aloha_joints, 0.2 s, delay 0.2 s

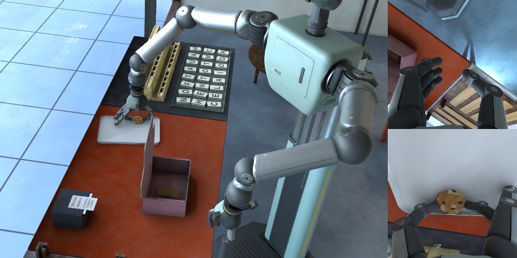R joints 74 68 -115 72 -50 6 119, 437 -577 8, -1 0 -100, 93 -36 -1, 48, tips 0 -36 132, 23 97 134, 0 30 130, -23 96 134. L joints 100 44 -123 89 -56 20 35, 560 256 164, -4 -25 -97, 18 95 -26, 39, tips 0 29 145, 23 -28 146, 0 -28 146, -23 -28 147. Torso joints 898. Base. Camera 1260 1029 1344, -46 -65 -60, -84 53 8
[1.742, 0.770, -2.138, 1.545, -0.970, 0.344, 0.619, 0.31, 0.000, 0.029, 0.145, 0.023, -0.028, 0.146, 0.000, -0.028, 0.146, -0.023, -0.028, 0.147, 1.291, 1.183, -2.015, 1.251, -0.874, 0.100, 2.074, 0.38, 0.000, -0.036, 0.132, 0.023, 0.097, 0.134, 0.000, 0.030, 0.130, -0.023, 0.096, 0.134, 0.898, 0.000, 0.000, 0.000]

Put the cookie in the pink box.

[1.743, 0.770, -2.138, 1.546, -0.971, 0.344, 0.620, 0.31, 0.000, 0.030, 0.145, 0.023, -0.029, 0.146, 0.000, -0.028, 0.146, -0.023, -0.028, 0.147, 1.285, 1.186, -2.016, 1.257, -0.861, 0.091, 2.077, 0.26, 0.000, -0.031, 0.130, 0.023, 0.091, 0.138, 0.000, 0.024, 0.129, -0.023, 0.087, 0.140, 0.898, 0.000, 0.000, 0.000]
